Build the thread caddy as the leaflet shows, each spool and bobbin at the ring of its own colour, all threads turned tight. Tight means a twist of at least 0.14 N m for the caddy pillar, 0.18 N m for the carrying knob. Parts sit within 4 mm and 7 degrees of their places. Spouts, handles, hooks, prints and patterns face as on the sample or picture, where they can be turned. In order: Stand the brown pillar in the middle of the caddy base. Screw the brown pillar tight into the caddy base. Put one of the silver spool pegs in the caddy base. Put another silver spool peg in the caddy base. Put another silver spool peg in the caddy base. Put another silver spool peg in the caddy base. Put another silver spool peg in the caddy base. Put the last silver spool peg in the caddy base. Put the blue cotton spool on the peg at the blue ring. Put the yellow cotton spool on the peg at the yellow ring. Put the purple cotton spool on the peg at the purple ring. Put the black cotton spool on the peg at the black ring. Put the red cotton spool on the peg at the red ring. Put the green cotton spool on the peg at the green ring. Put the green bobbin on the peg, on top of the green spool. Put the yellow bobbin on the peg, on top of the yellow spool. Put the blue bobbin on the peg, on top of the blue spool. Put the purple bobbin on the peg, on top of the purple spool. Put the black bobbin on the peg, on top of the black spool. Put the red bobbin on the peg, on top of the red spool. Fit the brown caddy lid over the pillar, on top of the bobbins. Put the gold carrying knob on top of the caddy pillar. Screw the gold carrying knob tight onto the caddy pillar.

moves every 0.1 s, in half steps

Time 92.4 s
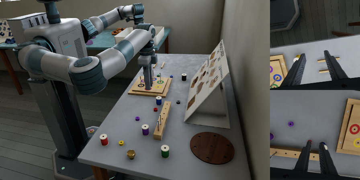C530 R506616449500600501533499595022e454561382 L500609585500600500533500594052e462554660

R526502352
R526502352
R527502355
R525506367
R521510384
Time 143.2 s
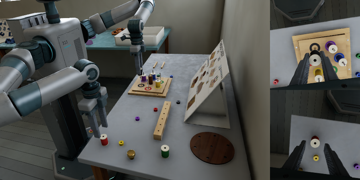C530 R452629394500600500533500594051e383568345 L495620505500600500533500595029e513532586

L499524502
L499530502e505514491
L500544500
L500558500
L497566501
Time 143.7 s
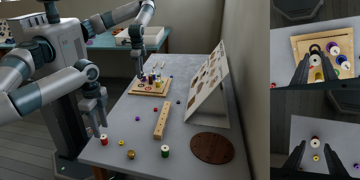C530 R452629394500600500533500594051e383568345 L495626505500600501533500595029e515536584

L499564502
L497552501
L497538501498500499513
hold
hold
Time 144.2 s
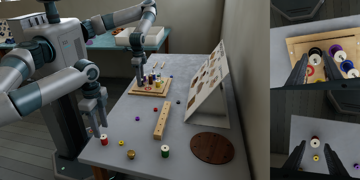C530 R452629394500600500533500594051e383568345 L495637505500600500533500595041e517543583

L499502504
hold
hold
R501518503
R501536503
R501558503
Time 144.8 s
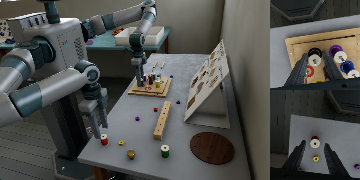C530 R452632394500600500533500594051e383568345 L495638505500600500532500595042e517543583

R501564503
R499558502
R499544502
R497526501
hold
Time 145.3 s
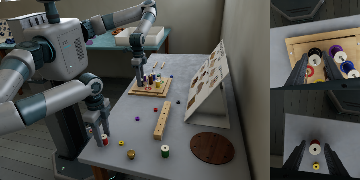C530 R452642394500600500533500594051e383573346 L495638505500600500532500595042e517543583

hold
R499498502500500500474
hold
hold
hold
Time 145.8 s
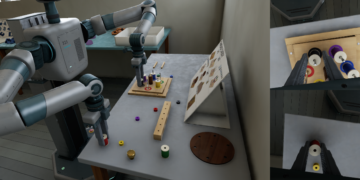C530 R452643394500600500533500594029e383573346 L495638505500600500532500595042e517543583

hold
R499498502501500498495
hold
hold
hold
R499478502 L499478502
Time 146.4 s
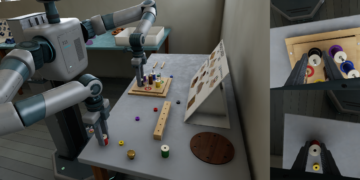C530 R452643394500600501533499594029e382573346 L495638505500600500532500595042e517543583

R501458504 L499454502e492466499
R507436515 L499416502
R513430535 L499392504
R530440564 L503390514
R544454590e612492519 L512404532
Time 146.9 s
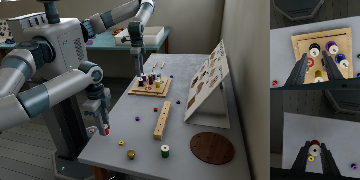C530 R455632400501600500533499594029e387570346 L495620506500600500532500595042e514533586

R555466612 L529432562
R562472622 L541454592e465488602
R562474629 L552470615e457504625
R563474631 L557476629e449514635
R563474631500500500500 L560478634501502498500e443524634
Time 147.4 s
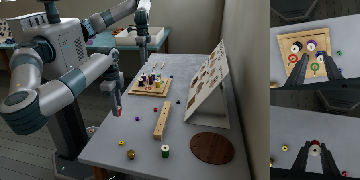C530 R468627424500600500533500594029e416570354 L505612525500600499533501595042e507531607

R565472630 L561480637e436526628
R564474629 L562482635
R564474629 L563480636
R564474629 L562480635
R564474629 L562478635e434532587
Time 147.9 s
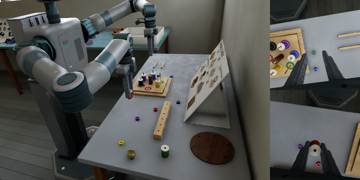C530 R482622450500600500533500594029e444568372 L518608552500600499533501594042e493537632

R564474629 L562480633e436528577
R562474629e595462613 L561480631e443526562
R562474627e584446614 L553486617e452526551
R562474627e577446617 L545492599e463522538
R562474622 L530508569
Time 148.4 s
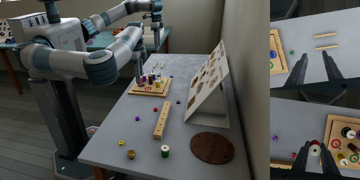C530 R495617476499600499533501594029e464560395 L530606577500600499533501594042e481543646

R560478617 L519520541
R549488599 L508520518
R538500578
R523518549
R510530525 L496498499
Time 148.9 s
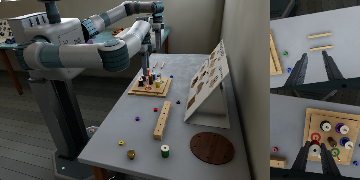C530 R504616493500600500533500594029e473557414 L532609580500600500533500594042e479545648

R504526508
hold
R498504499
hold
hold
hold
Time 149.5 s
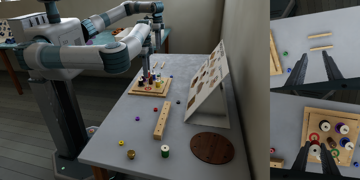C530 R505619494500600500533500594029e474560415 L531609580500600500533500594042e479545648

hold
hold
R495498496 L497496497
L498496495
hold
L497496497
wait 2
R499504497
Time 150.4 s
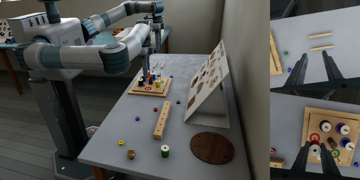C530 R504619494500600500533500594029e474560415 L531609580500600500533500594042e479545648

R499514497
R499522497
R499530497
R497544497
R496558499
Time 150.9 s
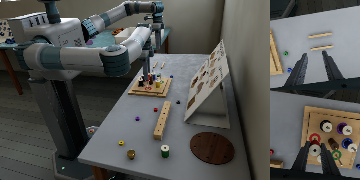C530 R505624493500600500533500594029e474563414 L531609580501600500533500594042e479545648

R496566499
R498564499
R498552499
R498538499500500500513
hold
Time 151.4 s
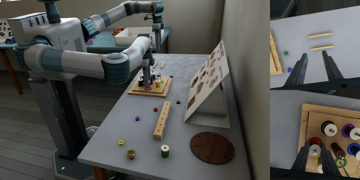C530 R505636493500600500533500594040e473570414 L531609580500600500533500594042e479545648

hold
R496502499
hold
hold
hold
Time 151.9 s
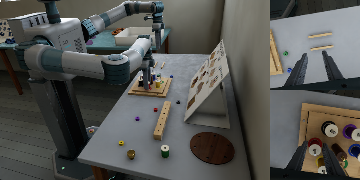C530 R505638493500600500533500594042e473571414 L531609580501600500533500594042e479545648

R498476499
R498452499
R498414499
R497392497
R498390487
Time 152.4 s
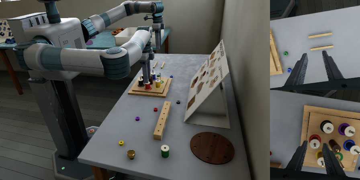C530 R505625493500600500533500594042e473564414 L531609580500600500533500594042e479545648

R500408470
R503442439500502500500
R504472406500504500510
R506494377
R509506359500504500500
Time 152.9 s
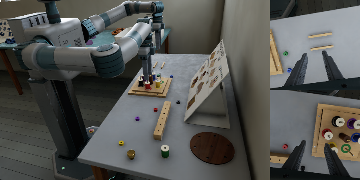C530 R506616478500600500535500594052e469558404 L531609580500600500533500594042e479545647

R509510352500506500500
R510510350
R510510350500506500500
R508510348498506499500
R508512348498506499500
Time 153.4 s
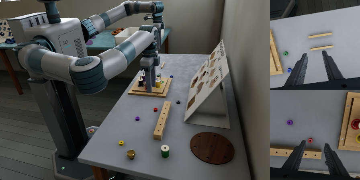C530 R508618448500600500538500592052e456560384 L531609580501600500533500594042e479545648

R508512348498506499500
R510510348
R510510348500504500500
R510510348500506500500
R508510348
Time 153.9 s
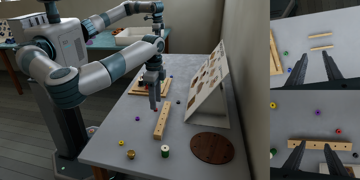C530 R510621417500600501541499591052e442562370 L531609580501600500533500594042e479545648

R508510348498506499500
R510510348498506499500
R510510350498506499500e460496470
R509510352498506499500
R507512362
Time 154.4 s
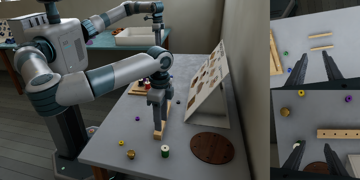C530 R512623387500600500545500589052e432562362 L531609580500600500533500594042e479546648

R507516381498504499500
R505524417
R501532449
R500526477
R499516491
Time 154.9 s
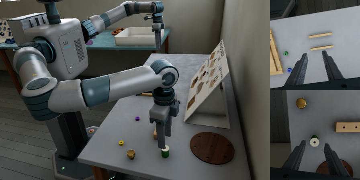C530 R513628373500600500546500589052e429564361 L531609580501600500533500594042e479546648

hold
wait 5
R497498501
hold
hold
R498518499
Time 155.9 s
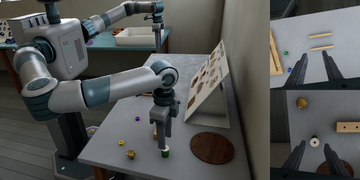C530 R513629373500600500546500589052e429565361 L531609580501600500533500594042e479546648

R498538499
R496560499
R497570501
R496562501
R497548501
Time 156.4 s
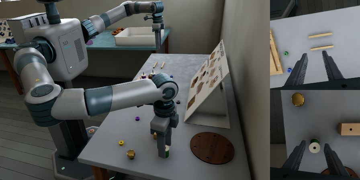C530 R513640373500600500546500589052e429570361 L531609580500600500533500594042e479546648

R498526499
hold
hold
R498500499500500500473
hold
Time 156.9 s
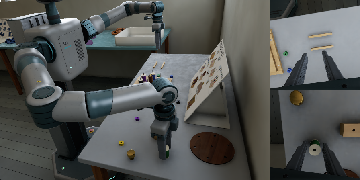C530 R513643373500600500546500589029e429572361 L531609580501600500533500594042e479546648

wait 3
R497498501500500500496
hold
hold
R498478499
R497458501
R499438515
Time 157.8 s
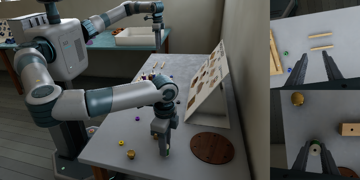C530 R513639373500600500546500589028e429571361 L531609580500600500533500594042e479546648

R500432536
R503442569
R506458600
R507470626
R509476639
